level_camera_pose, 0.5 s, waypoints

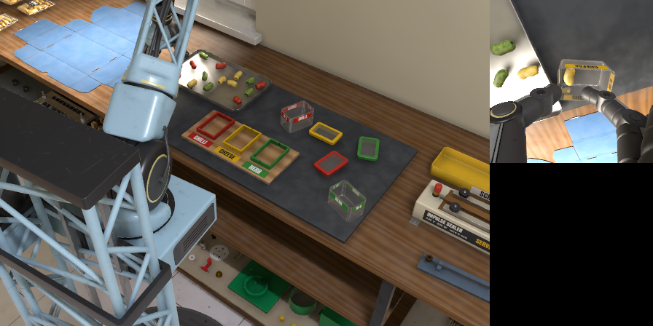R -246 1019 1441, -2 100 -1, -86 -2 -51, 26, tips 0 -25 176, 30 118 163, 0 24 178, -30 118 163. Base. Camera 1119, 0 70 71, 100 0 0
R439755610498600499414498449026t500500500i500500500m500500500r500500500 B500500500

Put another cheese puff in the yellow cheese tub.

R441751612498600499408498461033t500496500i500506494m500503500r500506494
